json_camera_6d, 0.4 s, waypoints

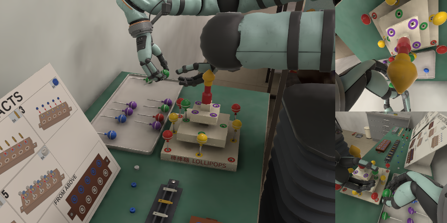R -11 -105 978, 58 64 50, -35 75 -56, 18, tips 13 23 104, 21 54 105, 6 54 105. L 37 -92 941, -98 20 9, -17 -42 -89, 32, tips 12 -17 104, 20 -61 105, 6 -61 105. Base. Camera 1398, 2 -84 -54
{"right": {"position": [-0.011, -0.105, 0.978], "rotation": [0.736, -0.149, -0.660, -0.347, 0.755, -0.557], "gripper": 0.018, "thumb": [0.013, 0.023, 0.104], "index": [0.021, 0.054, 0.105], "middle": [0.006, 0.054, 0.105]}, "left": {"position": [0.037, -0.092, 0.941], "rotation": [0.143, 0.887, -0.439, -0.168, -0.416, -0.894], "gripper": 0.032, "thumb": [0.012, -0.017, 0.104], "index": [0.020, -0.061, 0.105], "middle": [0.006, -0.061, 0.105]}, "base": [0.000, 0.000, 0.000]}

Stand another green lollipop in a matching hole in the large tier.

{"right": {"position": [-0.001, -0.103, 0.946], "rotation": [0.703, -0.230, -0.673, -0.294, 0.768, -0.569], "gripper": 0.004, "thumb": [0.013, 0.032, 0.102], "index": [0.020, 0.051, 0.105], "middle": [0.005, 0.046, 0.102]}, "left": {"position": [0.038, -0.098, 0.947], "rotation": [-0.061, 0.853, -0.519, -0.061, -0.522, -0.851], "gripper": 0.032, "thumb": [0.012, -0.017, 0.104], "index": [0.020, -0.061, 0.105], "middle": [0.006, -0.060, 0.105]}, "base": [0.000, 0.000, 0.000]}
